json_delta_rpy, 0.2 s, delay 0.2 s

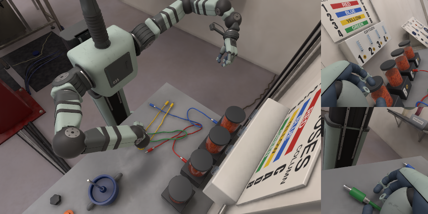R 283 -120 18, -35 -23 -91, -54 84 0, 14, tips 14 21 91, 14 58 91, 6 37 62, -8 33 56. L 467 303 284, -2 -53 -85, -76 57 -33, 14, tips 14 -21 90, 14 -58 92, 6 -36 63, -8 -34 55. Base. Camera 675 -316 861, -38 40 -83, 75 66 -3

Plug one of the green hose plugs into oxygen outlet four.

{"right": {"position": {"x": -3.5, "y": -1.8, "z": -7.6}}}
